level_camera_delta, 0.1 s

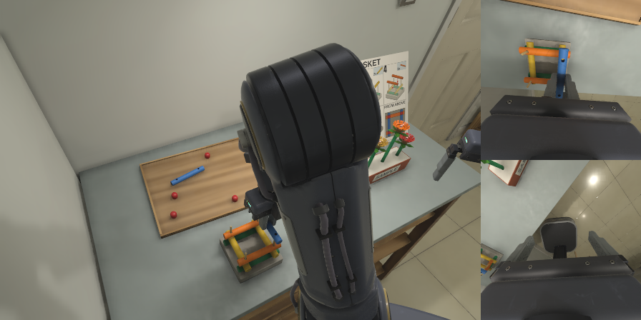R 524 508 439, 0 100 0, 96 0 -28, 110. L 86 617 392, 0 100 0, 89 0 45, 15. Base. Camera 1557, 3 72 69, 100 -4 0

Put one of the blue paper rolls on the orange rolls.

R500500500500500500500 L500503499500500500496 B500500500
